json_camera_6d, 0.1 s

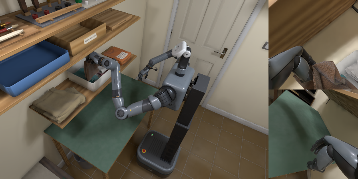R 103 -125 1926, -7 70 71, -90 27 -35, 36, tips 17 21 124, 26 73 125, 6 73 124, -15 73 121. L -335 -226 1297, -62 21 76, 56 80 23, 5, tips 11 -26 123, 23 -46 123, 6 -49 125, -13 -48 121. Base. Camera 1365, 7 -70 -71
{"right": {"position": [0.103, -0.125, 1.926], "rotation": [0.439, 0.665, -0.604, -0.896, 0.271, -0.353], "gripper": 0.036, "thumb": [0.017, 0.021, 0.124], "index": [0.026, 0.073, 0.125], "middle": [0.006, 0.073, 0.124], "ring": [-0.015, 0.073, 0.121]}, "left": {"position": [-0.335, -0.226, 1.297], "rotation": [0.557, -0.561, 0.612, 0.555, 0.800, 0.229], "gripper": 0.005, "thumb": [0.011, -0.026, 0.123], "index": [0.023, -0.046, 0.123], "middle": [0.006, -0.049, 0.125], "ring": [-0.013, -0.048, 0.121]}, "base": [0.000, 0.000, 0.000]}

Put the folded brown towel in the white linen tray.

{"right": {"position": [0.103, -0.125, 1.926], "rotation": [0.439, 0.665, -0.604, -0.896, 0.271, -0.353], "gripper": 0.036, "thumb": [0.017, 0.021, 0.124], "index": [0.026, 0.073, 0.125], "middle": [0.006, 0.073, 0.125], "ring": [-0.015, 0.073, 0.121]}, "left": {"position": [-0.331, -0.219, 1.301], "rotation": [0.557, -0.563, 0.611, 0.598, 0.782, 0.175], "gripper": 0.000, "thumb": [0.021, -0.060, 0.110], "index": [0.022, -0.030, 0.115], "middle": [0.006, -0.038, 0.119], "ring": [-0.013, -0.047, 0.121]}, "base": [0.000, 0.000, 0.000]}
